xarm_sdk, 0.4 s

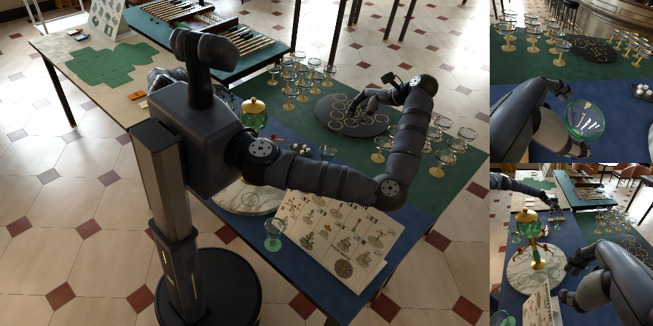R 431 -281 521, -42 27 -87, 54 84 0, 28, tips 15 25 124, 24 69 126, 7 68 125, -10 40 66, -21 39 60. L 541 482 132, 1 -77 -64, -100 -1 0, 84, tips 15 3 125, 24 -97 125, 6 -96 125, -10 -40 67, -22 -39 60. Base. Camera -445 -698 1193, 50 52 -70, 73 -68 2
right.set_servo_cartesian([430.6, -280.8, 520.9, -179.8, -30.1, 147.5])
right.set_gripper_position(248)
right.move_thumb(14.7, 25.5, 124.3)
right.move_index(23.6, 68.8, 125.8)
right.move_middle(6.8, 68.2, 125.2)
right.move_ring(-9.6, 40.3, 65.5)
right.move_little(-21.4, 38.9, 59.9)
left.set_servo_cartesian([541.0, 482.1, 131.5, -179.6, -50.0, -89.9])
left.set_gripper_position(744)
left.move_thumb(14.7, 2.8, 124.6)
left.move_index(24.0, -96.6, 125.4)
left.move_middle(6.2, -95.8, 125.0)
left.move_ring(-10.2, -40.3, 66.5)
left.move_little(-21.7, -38.8, 60.0)
base.move(0.0, 0.0, 0.0)

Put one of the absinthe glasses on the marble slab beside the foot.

right.set_servo_cartesian([430.7, -280.3, 521.0, -179.8, -30.1, 147.5])
right.set_gripper_position(250)
right.move_thumb(14.6, 25.6, 124.3)
right.move_index(24.2, 68.8, 125.8)
right.move_ring(-9.6, 40.5, 65.0)
right.move_little(-21.2, 38.9, 60.0)
left.set_servo_cartesian([541.2, 462.1, 104.5, -179.7, -50.0, -89.8])
left.set_gripper_position(594)
left.move_thumb(14.7, -8.2, 124.6)
left.move_index(24.0, -84.6, 125.4)
left.move_middle(6.2, -83.8, 125.0)
left.move_ring(-10.2, -40.3, 66.7)
left.move_little(-21.3, -38.8, 60.3)
base.move(0.1, 0.0, 0.0)
